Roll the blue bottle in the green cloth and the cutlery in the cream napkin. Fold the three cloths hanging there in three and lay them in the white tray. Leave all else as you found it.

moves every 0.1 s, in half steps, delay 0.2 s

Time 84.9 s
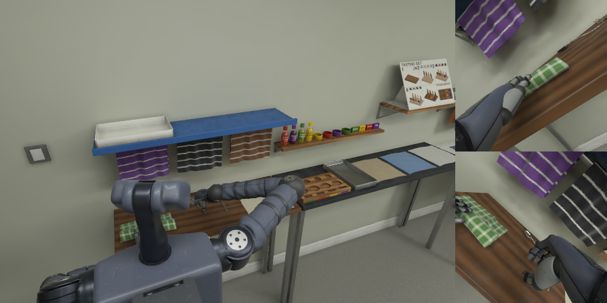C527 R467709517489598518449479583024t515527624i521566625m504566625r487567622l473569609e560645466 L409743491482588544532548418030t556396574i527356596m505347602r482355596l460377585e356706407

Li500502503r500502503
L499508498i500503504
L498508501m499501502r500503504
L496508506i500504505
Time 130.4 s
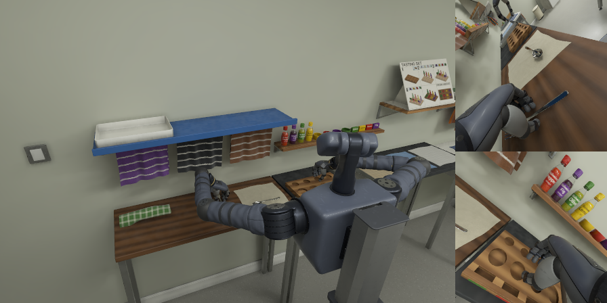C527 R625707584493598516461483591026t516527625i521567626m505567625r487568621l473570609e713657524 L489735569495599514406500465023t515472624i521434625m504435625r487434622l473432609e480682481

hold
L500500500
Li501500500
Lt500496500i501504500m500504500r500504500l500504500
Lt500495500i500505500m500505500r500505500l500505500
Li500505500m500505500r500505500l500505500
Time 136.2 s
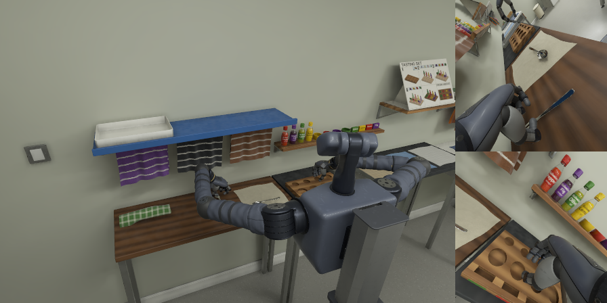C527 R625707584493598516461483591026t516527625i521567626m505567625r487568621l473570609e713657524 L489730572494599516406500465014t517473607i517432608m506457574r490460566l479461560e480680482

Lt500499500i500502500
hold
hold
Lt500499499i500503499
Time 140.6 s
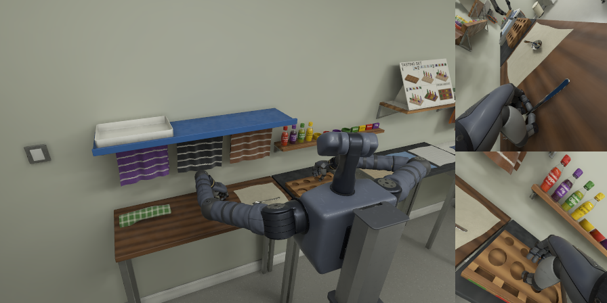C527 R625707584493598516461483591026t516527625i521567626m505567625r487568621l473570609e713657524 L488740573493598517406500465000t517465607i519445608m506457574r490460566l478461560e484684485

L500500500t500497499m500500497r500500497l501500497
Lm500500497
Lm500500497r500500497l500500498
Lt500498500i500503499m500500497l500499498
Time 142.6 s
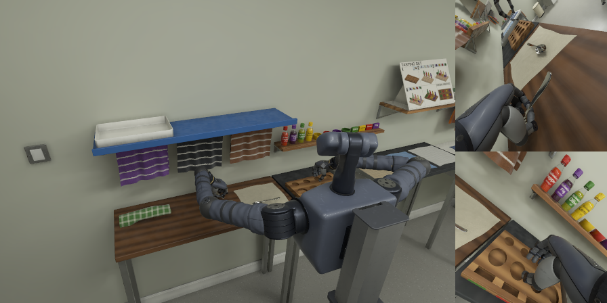C527 R625707584493598516461483591026t516527625i521567626m505567625r487568621l473570609e713657524 L488734574493598517406500465000t517461606i519449608m506456567r490459560l478460555e482682484

L501512497
L500512500
L500512500499500498500
L500512500
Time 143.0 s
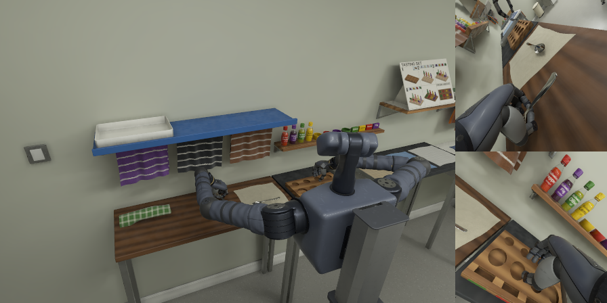C527 R625707584493598516461483591026t516527625i521567626m505567625r487568621l473570609e713657524 L488736573493598517406500465000t517461606i519449608m506456567r490459560l478460555e483683484

L500512500
L500510500
L500508500
L500504500
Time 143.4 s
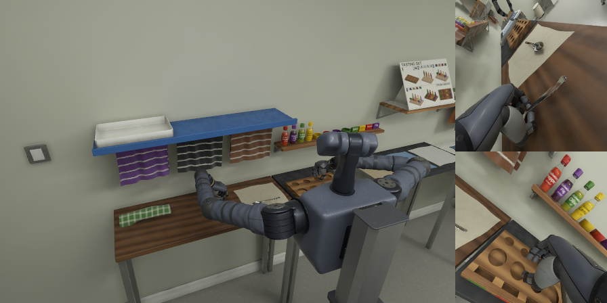C527 R625707584493598516461483591026t516527625i521567626m505567625r487568621l473570609e713657524 L488739573494598516406500465000t517461606i519449608m506456567r490459560l478460555e484684485

hold
hold
Lt501500500i500500499m500500501r500500501l501500501
Lt500505501i499493500m500500502r500500502l501500502
Lt500511501i498485500m500499504r500501505l500500502
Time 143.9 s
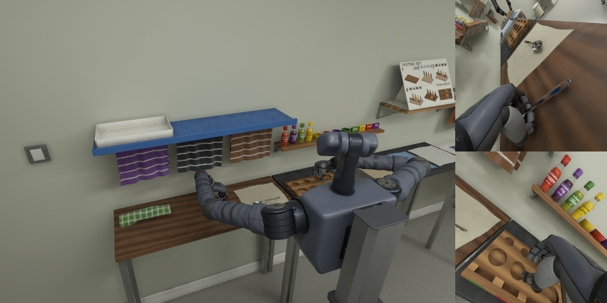C527 R625707584493598516461483591026t516527625i521567626m505567625r487568621l473570609e713657524 L488740574494598516406500465000t517461606i519449608m506456567r490459560l478460555e484684485

Lt499513501i498483500r500501505
Lm500500502r500501503l500500502
Lt500505500i499493500m500500502r500500502
Lm500501503l500500502
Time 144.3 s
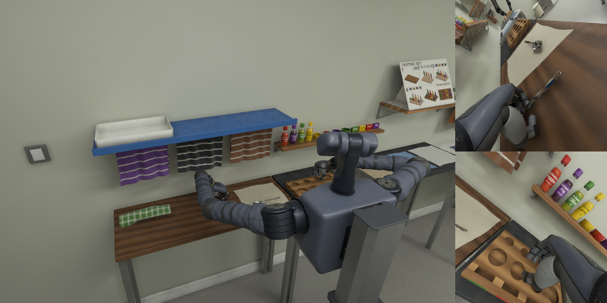C527 R625707584493598516461483591026t516527625i521567626m505567625r487568621l473570609e713657524 L488740574494598516406500465010t517470607i518436608m506455571r491460564l478460557e484684485

Li500499500
Li500501500
Ll501501501
hold
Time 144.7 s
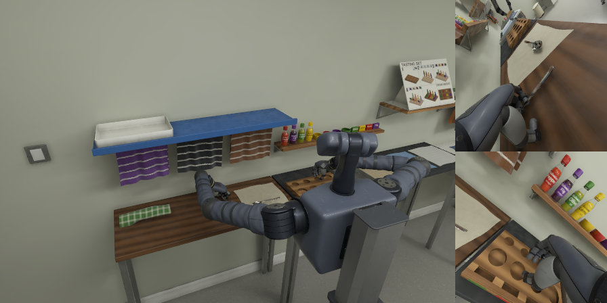C527 R625707584493598516461483591026t516527625i521567626m505567625r487568621l473570609e713657524 L488740574494598516406500465018t517475607i517429608m506456574r491460566l478460559e484684485

hold
L501494497498500501500
L501486497497500499500
L503478496497500499500
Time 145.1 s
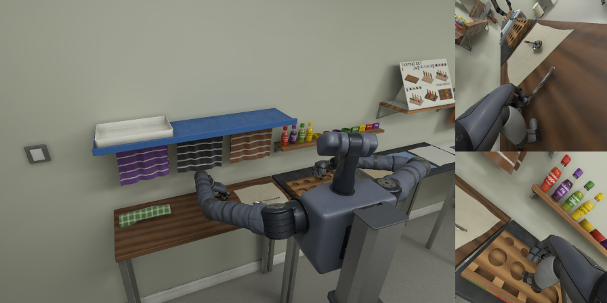C527 R625707584493598516461483591026t516527625i521567626m505567625r487568621l473570609e713657524 L488740574494598516406500465018t517476607i517430608m506456574r491460566l479461560e484684485

L502474495495500498500
L502472495
L502474495497500499500
L502480495497500499500
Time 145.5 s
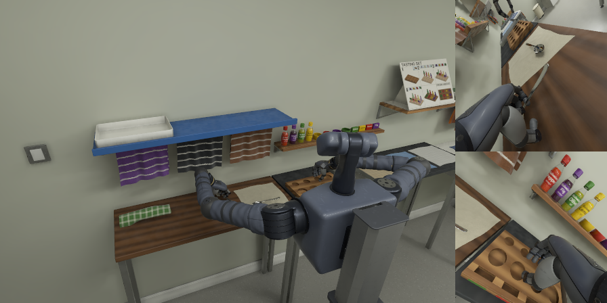C527 R625707584493598516461483591026t516527625i521567626m505567625r487568621l473570609e713657524 L488736573495599514406500465018t517476607i517430608m506456574r491460566l479461560e483682485

L501486497497500499500
L500494500497500499500
L500498500
hold
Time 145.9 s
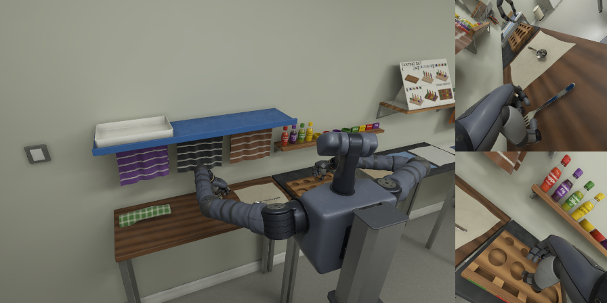C527 R625707584493598516461483591026t516527625i521567626m505567625r487568621l473570609e713657524 L488731572495599512406500465018t517476607i517430608m506456574r491460566l479461560e482681485

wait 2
Lt500502504i500496506m500500504
Lt500511513i501485515m499498521
Lt502523517i504473517m498477542
Lt501530512i506471509m499445544
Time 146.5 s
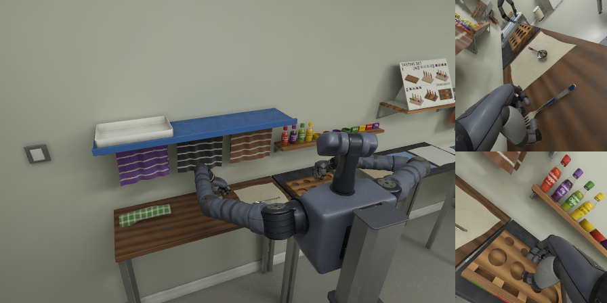C527 R625707584493598516461483591026t516527625i521567626m505567625r487568621l473570609e713657524 L488731572495599511406499465018t517476608i517429609m506456575r491460566l479461560e483680485

Lt500526503i505483502m501447528
Lt497515499i503494500m502464510
Lt497506499i502497499m501482500
hold
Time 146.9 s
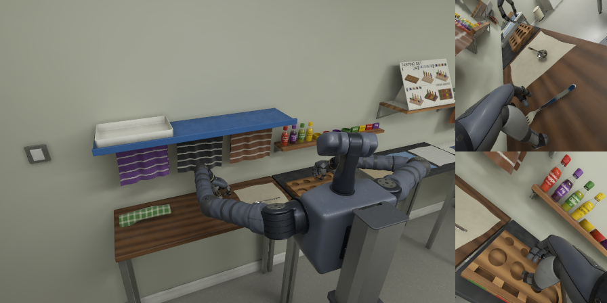C527 R625707584493598516461483591026t516527625i521567626m505567625r487568621l473570609e713657524 L488731572495599511406499465077t519502624i521399625m504421623r491460566l479461560e483680485

Lt499494501i501502500m500501499
Lt499484501i500509500m500512500
Li500508499
Lt500488500i500506499m500512500
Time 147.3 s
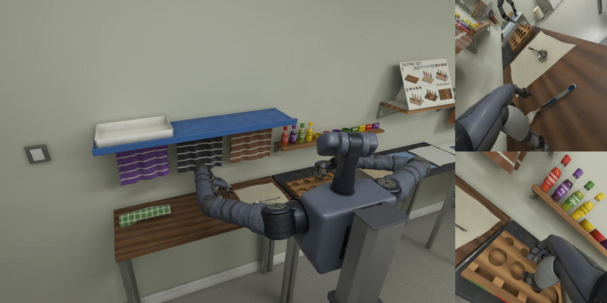C527 R625707584493598516461483591026t516527625i521567626m505567625r487568621l473570609e713657524 L488731572495599511406499465096t515511623i524399626m506395625r491460566l479461560e483680485

Lt500488500i500508499m500512500
Lt500486500i500512500m500512500
Lt500487500i500511500m500512500
Lt500489500i500512500m500512500
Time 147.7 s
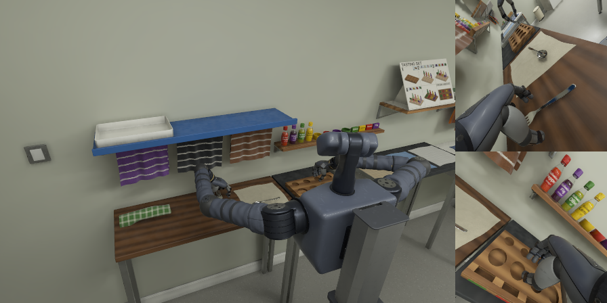C527 R625707584493598516461483591026t516527625i521567626m505567625r487568621l473570609e713657524 L488731572495599511406499465068t515493624i523409626m506411625r491460566l479461560e483680485

Lt500491500i500512500m500512500
Lt500492500i500512500m500511500
Lt500498500i500505500m500505500
Lt500497500i500505500m500503500
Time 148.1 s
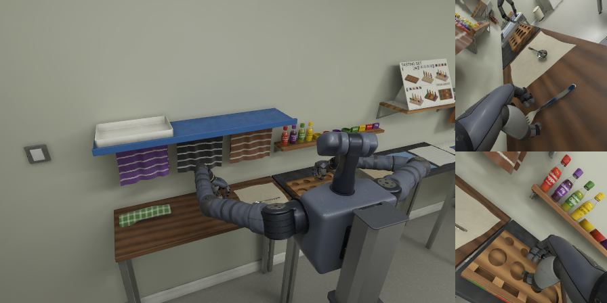C527 R625707584493598516461483591026t516527625i521567626m505567625r487568621l473570609e713657524 L488731572495599511406499465038t515478624i523425626m506427625r491460566l479461560e483680485

Li500502499m500502499
Lt500499500i500502500m500501500
Lt500498500i500502500m500502500
Lt500499500i500500501m501500500
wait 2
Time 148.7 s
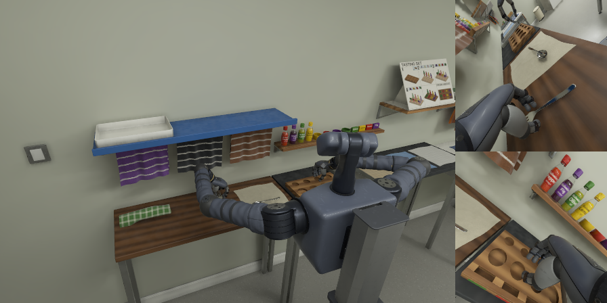C527 R625707584493598516461483591026t516527625i521567626m505567625r487568621l473570609e713657524 L488731572495599511406499465025t515474624i523433625m506434625r491460566l479461560e483680485

hold
Li500501499
Lm499500500
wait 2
L504500498
L507502496499502498500
L510502493497502499500
L512504492496504500500
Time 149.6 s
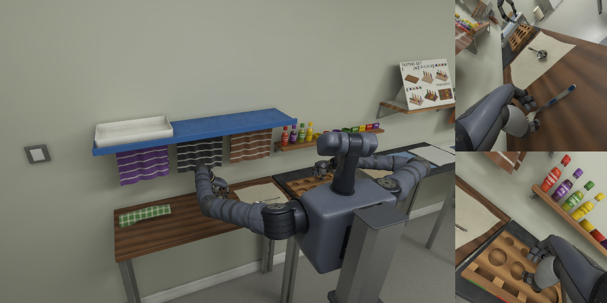C527 R625707584493598516461483591026t516527625i521567626m505567625r487568621l473570609e713657524 L489731571495599511406499465024t515473624i523434625m506434625r491460566l479461560e483680485

L510508493495504498500
L509510496496504497500
L505512497497502499500
L503514496
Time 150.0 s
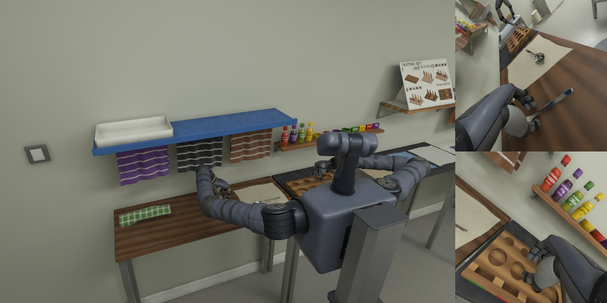C527 R625707584493598516461483591026t516527625i521567626m505567625r487568621l473570609e713657524 L491733570497600508405500468024t515473624i523434625m506434625r491460566l479461560e483681485

L501512497
L500508500
hold
L500502500
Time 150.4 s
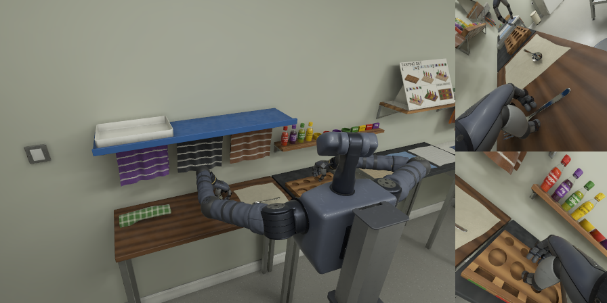C527 R625707584493598516461483591026t516527625i521567626m505567625r487568621l473570609e713657524 L492735569497600507405499468024t515473624i523434625m506434625r491460566l479461560e484682485

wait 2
Lt500495500i500503500m500504500
hold
Lt500495500i500504500m500504500
Lt500495500i500504500m500504500
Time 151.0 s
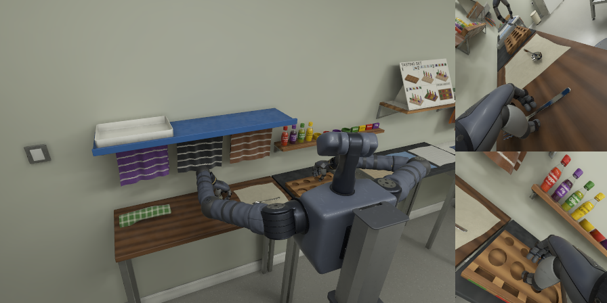C527 R625707584493598516461483591026t516527625i521567626m505567625r487568621l473570609e713657524 L492736569497600507405499468023t515472625i523435625m506434625r491460566l479461560e484682486

Lt500495500i500504500m500504500
Lt500495500i500504500m500504500
Lt500495500i500504500m500504500
Lt500495500i500504500m500504500
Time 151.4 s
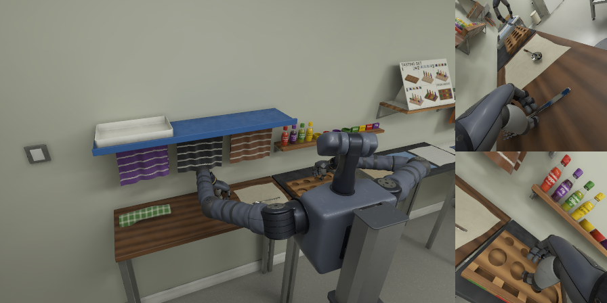C527 R625707584493598516461483591026t516527625i521567626m505567625r487568621l473570609e713657524 L492736569497600507405499468011t515466625i523439625m506440625r491460566l479461560e484682486

Lt500494499i500504500m500504500
Lt500497499i500501500m500501500
Lt501491497i499503499m500503498r499500499l500500499
Lt501485495i499506498m500506497r500500497l500500497
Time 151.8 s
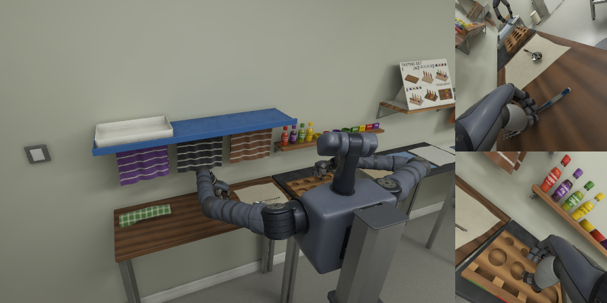C527 R625707584493598516461483591026t516527625i521567626m505567625r487568621l473570609e713657524 L492735569497600507405499468005t515463625i524443626m506444626r491460566l479461560e484682486

Lt502481493i498508497m500508496
Lr500500497l501500497
Lt502482493i498509496m499509496r500500497l501499497
hold
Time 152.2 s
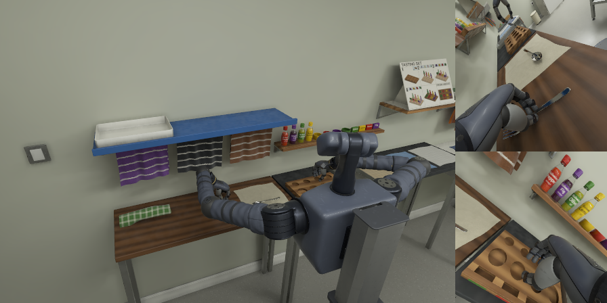C527 R625707584493598516461483591026t516527625i521567626m505567625r487568621l473570609e713657524 L492735569497600507405499468003t515461625i524443626m506444625r490460564l479461557e484682486

Lr500500497l500500498
Li499509497r500500497l500500498
hold
L500498500m500508496r500499497l500499498
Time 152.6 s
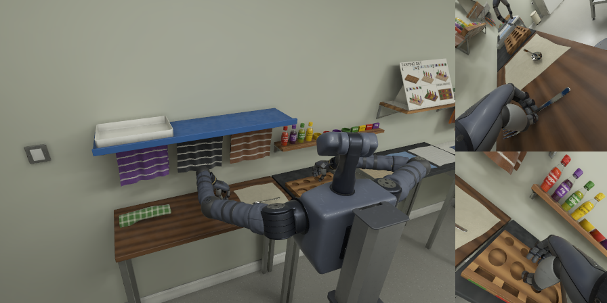C527 R625707584493598516461483591026t516527625i521567626m505567625r487568621l473570609e713657524 L492736569497600507405499468002t515461625i523443625m506444625r491460561l479460555e484682486

L500492500
L500486500
L500482500r499499499l500499499
L500482500
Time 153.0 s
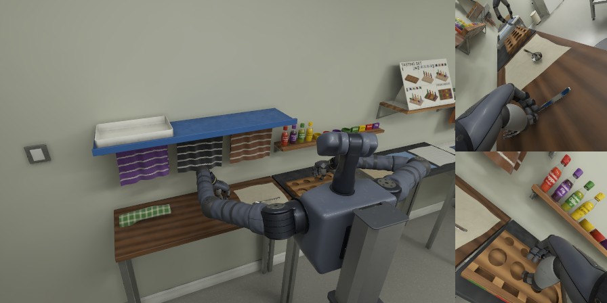C527 R625707584493598516461483591026t516527625i521567626m505567625r487568621l473570609e713657524 L492735569497600507405499468002t515461625i524443625m506444625r491459557l479460552e484682485

L500482500
L500486500r500499499
Le496490500
hold
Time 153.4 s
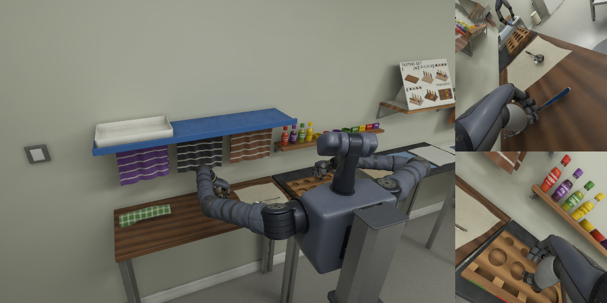C527 R625707584493598516461483591026t516527625i521567626m505567625r487568621l473570609e713657524 L492731569497600507405499468002t515461625i524443625m507444625r490459557l478459551e483681485

hold
hold
L509492496499494498500
L519482493499486498500
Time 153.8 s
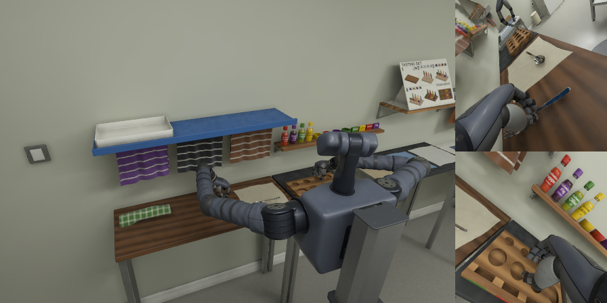C527 R625707584493598516461483591026t516527625i521567626m505567625r487568621l473570609e713657524 L492731569497600507405499468002t515461625i524443625m507444625r490458556l478459551e483680485

L529478490500480500500
L535478489500474500500
L539484492500470500500
L540492496499470498500
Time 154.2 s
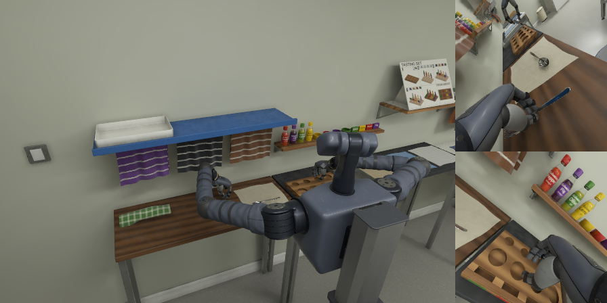C527 R625707584493598516461483591026t516527625i521567626m505567625r487568621l473570609e713657524 L495728568497600506409500460002t515461625i524443625m507444625r490458556l478459551e479680481

L541496498499470498500
L539496498500470500500
L541496498500470500500
L540496496500470500500
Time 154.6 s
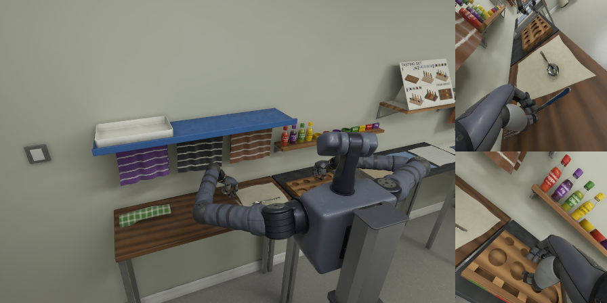C527 R625707584493598516461483591026t516527625i521567626m505567625r487568621l473570609e713657524 L504725567496600505420500440002t515461625i524444625m507444625r490458556l478459551e476681475

L539496498500470500500
L540496500502468499500
L541498502501468497500e500494504
L538498501499470498500e503494510
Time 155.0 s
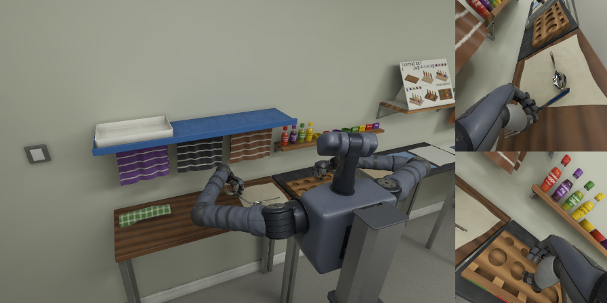C527 R625707584493598516461483591026t516527625i521567626m505567625r487568621l473570609e713657524 L512725566494600504436499423002t515461625i524444625m507444625r490458556l478459551e474682472

L538498501498470501500
L538500501500470500500
L538498501500470500500
L538498501500470500500
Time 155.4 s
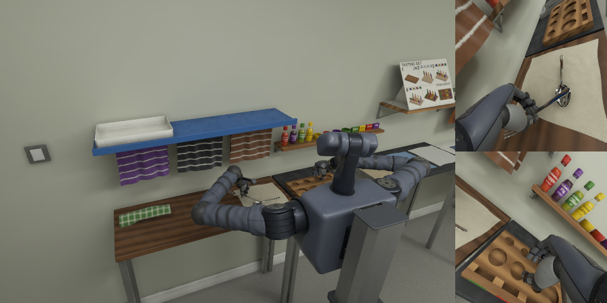C527 R625707584493598516461483591026t516527625i521567626m505567625r487568621l473570609e713657524 L521724567494600502455499411002t515461625i524444625m507444625r490458556l478459551e475681474

L539500503500470500500
L538502504500470500500
L538502504500470500500
L539502503500468500500
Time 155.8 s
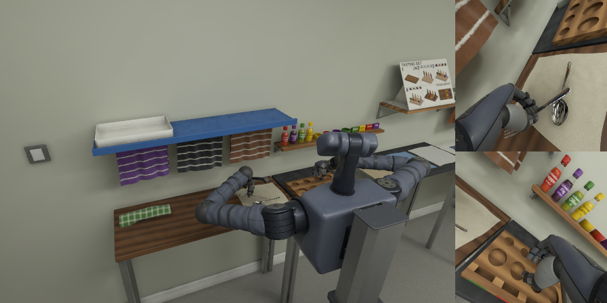C527 R625707584493598516461483591026t516527625i521567626m505567625r487568621l473570609e713657524 L530724567494600501477500403002t515461625i524444625m507444625r490458556l478459551e479683478

L537502502500468500500
L537502502500470500500
L538504504498470501500
L538506504498470501500
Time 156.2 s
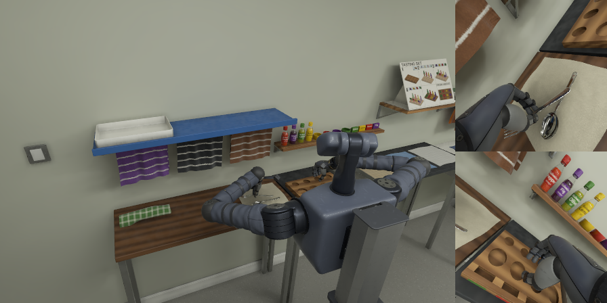C527 R625707584493598516461483591026t516527625i521567626m505567625r487568621l473570609e713657524 L537725568494600500497500400002t515461625i524444625m507444625r490458556l478459551e485686485

L535506503500470500500
L532506502500470500500
L532510502500472500500e541504529
L531514500501474502500
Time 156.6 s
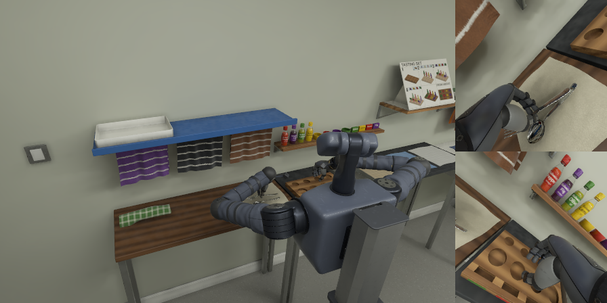C527 R625707584493598516461483591026t516527625i521567626m505567625r487568621l473570609e713657524 L546726568494600498523499403002t515461625i524444625m507444625r490458556l478459551e494689492

L522514500501480502500
L513516500498490501500
L504512500t503483494m499509496r500499500
hold
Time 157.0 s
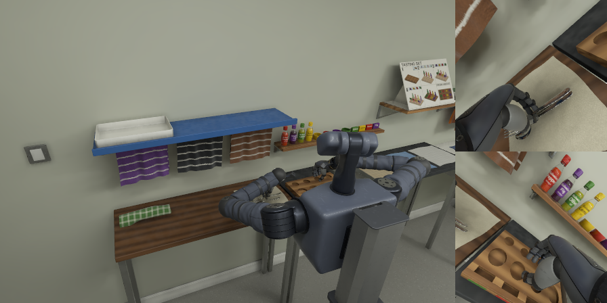C527 R625707584493598516461483591026t516527625i521567626m505567625r487568621l473570609e713656524 L552728568494600497541500409002t515461625i524444625m507444625r490458556l478459551e502691497

hold
L500498500
hold
hold
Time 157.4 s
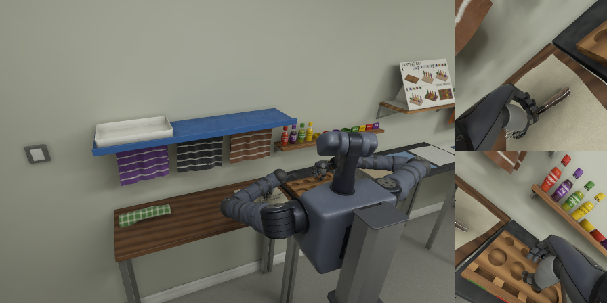C527 R625707584493598516461483591026t516527625i521567626m505567625r487568621l473570609e713656524 L553730568494600496542499409002t516461625i524444625m506444625r490457556l478459551e503692497

L500500500500498500500
L500502500
L500506500
L500508500
hold
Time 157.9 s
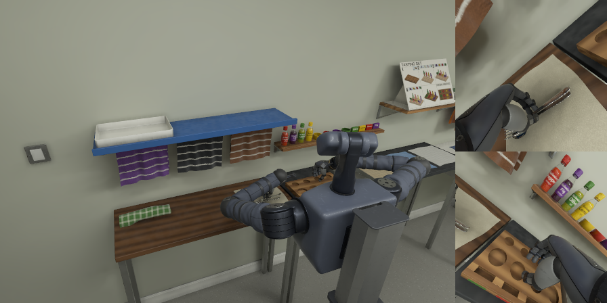C527 R625707584493598516461483591026t516527625i521567626m505567625r487568621l473570609e713656524 L553730569494600496543499410002t516461625i524444625m506445625r490457556l478459551e503692497

L500502500
hold
hold
hold
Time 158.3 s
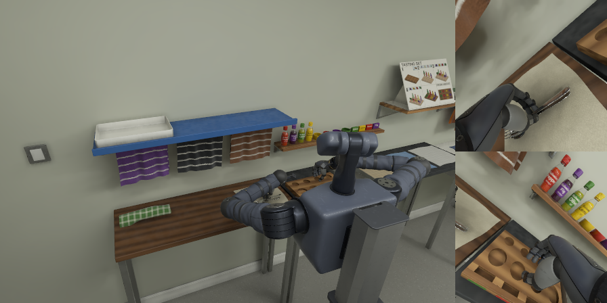C527 R625707584493598516461483591026t516527625i521567626m505567625r487568621l473570609e713656524 L553732569494600496543499410002t516461625i524444625m506445625r490457556l478459551e504692497

Lt501491497i499504498m500504498
Lt499500500i500501500m500501500
Lt500502500i500498500m500498500
Lt500502500i500497500m500497500
Lt500503500i500496500m500496500
Lt500508500i500492500m500493500r500501502l500501501
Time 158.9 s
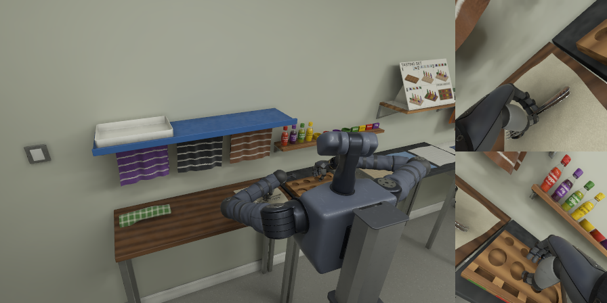C527 R625707584493598516461483591026t516527625i521567626m505567625r487568621l473570609e713656524 L553732569494600496543499410005t515463625i524443625m506443626r490457556l478459551e504692497

Lt500511500i500491500m500490500r500502504l501503503
Lt500509499r500501503l500502505
Lr500501506
Lm500499500l500500502
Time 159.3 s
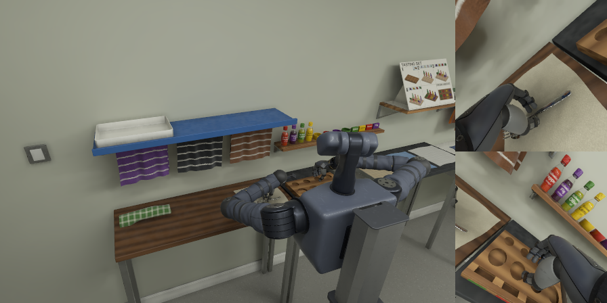C527 R625707584493598516461483591026t516527625i521567626m505567625r487568621l473570609e713656524 L553731569494600496543499410020t515470625i524435625m506436625r490458558l478460552e504692497

Lr500501505l501500502
Lr500500502
Lr500500502l500500502
Ll500500502
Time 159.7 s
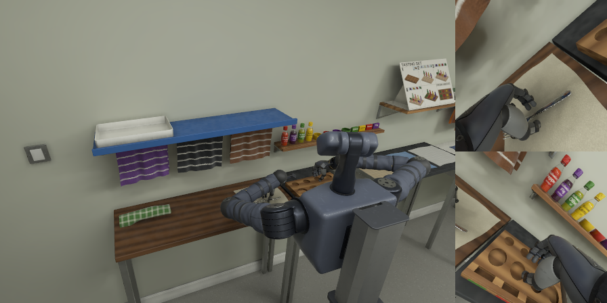C527 R625707584493598516461483591026t516527625i521567626m505567625r487568621l473570609e713656524 L553731569494600496543499410029t515475624i524431625m506432625r490459564l479461556e504692497

hold
Ll500500502
Ll500500501
L499496498
L499486498502500499500
L496476493504502500500
L493468486511504499500
